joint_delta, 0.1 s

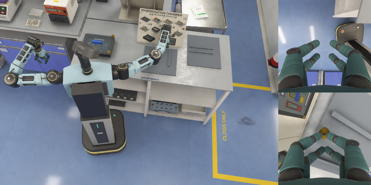R joints 74 69 -68 48 -99 91 -37, 464 -624 58, 0 0 -100, -97 -25 0, 8, tips 19 -13 130, 19 11 130, -19 6 128, -19 -6 128. L joints 115 95 -98 127 -81 105 -71, 337 370 161, 0 0 -100, -26 -97 0, 21, tips 19 19 131, 19 -19 131, -19 -19 131, -19 18 131. Torso joints 662. Base. Camera -847 -199 1660, 48 -8 -88, -12 -99 3

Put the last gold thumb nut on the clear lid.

R564498510498469566497492t500508497i500487494m500492496r500508496 L500500500500500500500501t500500500i500500501m500500500r500500500 B500500500
